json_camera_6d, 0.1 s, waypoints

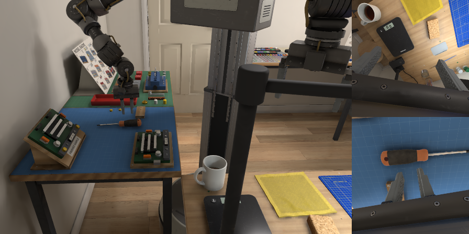R -222 -28 1165, -2 88 47, -98 9 -19, 27. L 294 -41 572, -2 88 47, 81 29 -51, 110. Camera 590, 2 -88 -47
{"right": {"position": [-0.222, -0.028, 1.165], "rotation": [0.212, 0.461, -0.862, -0.977, 0.086, -0.195], "gripper": 0.027}, "left": {"position": [0.294, -0.041, 0.572], "rotation": [0.587, -0.371, 0.719, 0.809, 0.286, -0.513], "gripper": 0.110}}

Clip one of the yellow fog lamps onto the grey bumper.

{"right": {"position": [-0.298, -0.066, 1.242], "rotation": [0.251, 0.457, -0.853, -0.968, 0.104, -0.229], "gripper": 0.027}, "left": {"position": [0.295, -0.041, 0.572], "rotation": [0.581, -0.373, 0.723, 0.814, 0.283, -0.508], "gripper": 0.110}}
